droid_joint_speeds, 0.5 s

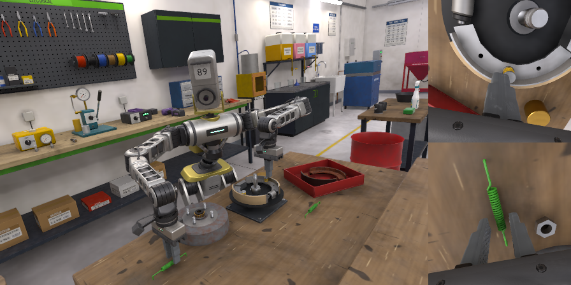R joints 90 44 -96 52 -87 86 -102, 565 -400 32, 0 -1 -100, -95 -33 0, 26. L joints 108 28 -100 103 105 -85 2, 413 75 116, 0 0 -100, -94 -33 0, 0. Torso joints 306. Base. Camera 1226 -518 567, -88 39 -28, 43 90 -10

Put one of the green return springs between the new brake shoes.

[-0.04, 0.00, 0.00, -0.02, 0.00, -0.04, -0.01, 0.86, -0.15, 0.00, -0.09, -0.62, -0.09, 0.00, -0.62, 0.76, -0.002, 0.000, 0.000, 0.000]
